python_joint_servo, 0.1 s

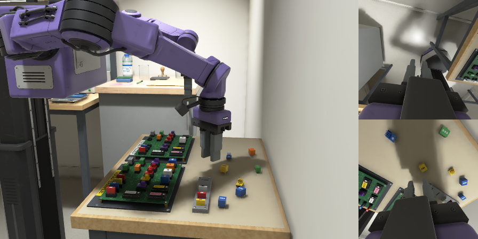R joints 99 38 63 94 -60 -80 29, 524 -172 55, -1 1 -100, 73 -68 -1, 25. L joints 163 75 7 123 71 88 -171, 402 365 127, 1 0 -100, 0 -100 0, 19. Torso joints 745. Base. Camera 560 -996 357, -14 96 -24, 99 14 -1
right.servo_j([1.729, 0.662, 1.096, 1.636, -1.053, -1.405, 0.503])
right.gripper.move(0.025)
left.servo_j([2.850, 1.312, 0.122, 2.146, 1.235, 1.528, -2.978])
left.gripper.move(0.019)
torso.move(0.745)
base.move(0.000, 0.000, 0.000)

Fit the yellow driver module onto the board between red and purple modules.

right.servo_j([1.629, 0.654, 1.178, 1.382, -1.033, -1.453, -0.023])
left.servo_j([2.851, 1.313, 0.120, 2.147, 1.234, 1.528, -2.978])
